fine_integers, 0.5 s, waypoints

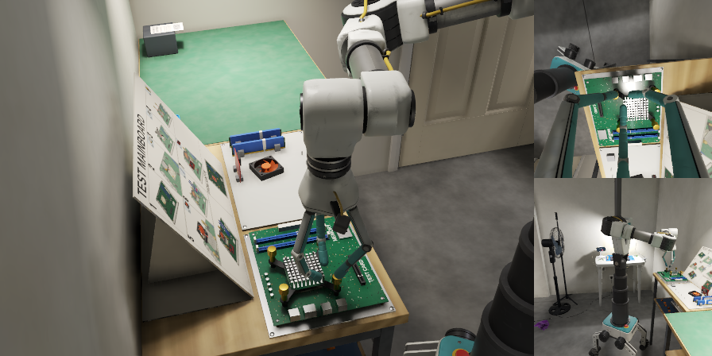R 362 260 78, 0 0 -100, 100 -2 0, 24, tips 0 -18 199, 16 9 199, -16 10 199. Camera 211 796 681, 33 -73 -60, -92 -38 -6
36178,25991,7820,-22475,-21945,59,2375,0,-1832,19933,1568,923,19918,-1556,963,19908

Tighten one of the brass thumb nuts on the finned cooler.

38217,27411,7925,-8318,-30293,62,2371,0,-1838,19930,1580,898,19912,-1481,950,19898
